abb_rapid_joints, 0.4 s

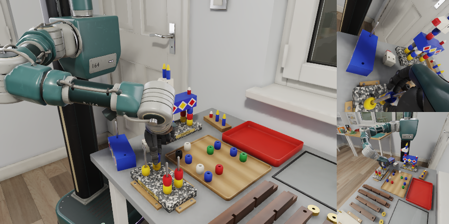R joints 88 48 -97 81 127 -85 -99, 509 -180 67, 1 1 -100, -59 81 0, 25, tips 15 27 124, 24 66 125, 6 67 125, -10 43 57, -22 41 52. Torso joints 564. Camera 876 -627 457, -53 74 -41, 82 58 -1
MoveAbsJ [88.1,48.3,-97.4,80.5,127.2,-84.5,-98.6], vmax, fine, tool0;
g_MoveTo 24.9;
Set_thumb [14.6,26.5,124.0];
Set_index [24.1,66.0,125.0];
Set_middle [5.7,66.9,125.1];
Set_ring [-9.9,42.6,56.8];
Set_little [-22.1,41.3,51.7];
Set_torso [564.5];

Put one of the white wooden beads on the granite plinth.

MoveAbsJ [89.7,47.0,-96.0,79.2,127.8,-86.5,-96.6], vmax, fine, tool0;
g_MoveTo 26.3;
Set_thumb [14.7,26.0,124.0];
Set_index [24.2,67.7,125.1];
Set_middle [5.7,67.3,125.0];
Set_ring [-9.9,41.0,63.6];
Set_little [-21.0,39.7,57.3];
